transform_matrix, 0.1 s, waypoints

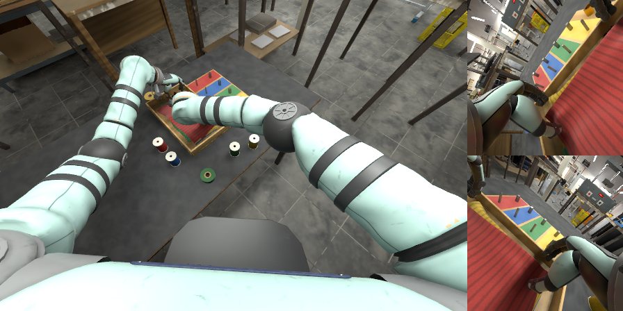R 562 124 50, 12 12 -99, 78 -62 2, 49, tips 13 8 105, 18 70 105, 3 70 105. L 679 281 60, 12 13 -98, -78 63 -2, 48, tips 13 -9 105, 18 -70 105, 3 -70 105. Base. Camera 143 6 582, 44 3 -90, 5 -100 -1
right matrix: 0.613 0.781 0.123 0.562 0.772 -0.624 0.120 0.124 0.170 0.021 -0.985 0.050; gripper: 0.049; thumb: 0.013 0.008 0.105; index: 0.018 0.070 0.105; middle: 0.003 0.070 0.105
left matrix: -0.615 -0.779 0.122 0.679 -0.769 0.626 0.127 0.281 -0.176 -0.016 -0.984 0.060; gripper: 0.048; thumb: 0.013 -0.009 0.105; index: 0.018 -0.070 0.105; middle: 0.003 -0.070 0.105
base: 0.000 0.000 0.000

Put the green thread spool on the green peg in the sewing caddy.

right matrix: 0.614 0.781 0.114 0.566 0.770 -0.624 0.132 0.122 0.174 0.007 -0.985 0.052; thumb: 0.013 0.009 0.105; middle: 0.004 0.069 0.105
left matrix: -0.612 -0.784 0.108 0.682 -0.772 0.621 0.135 0.278 -0.173 -0.001 -0.985 0.062; index: 0.017 -0.070 0.105
